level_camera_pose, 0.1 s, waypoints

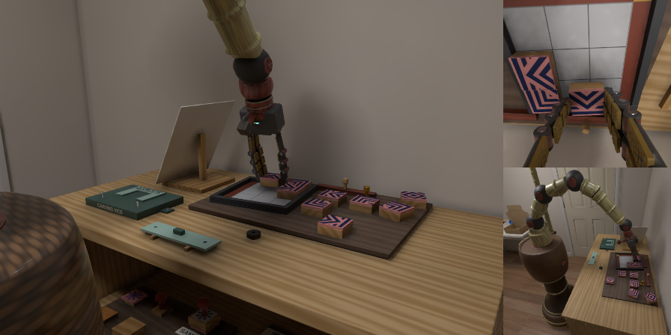R 48 258 1003, 16 94 30, -88 0 47, 49. Base. Camera 319, 0 24 97, 100 1 0
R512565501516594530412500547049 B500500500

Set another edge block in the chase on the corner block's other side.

R512566501517594530412500547044 B501500500
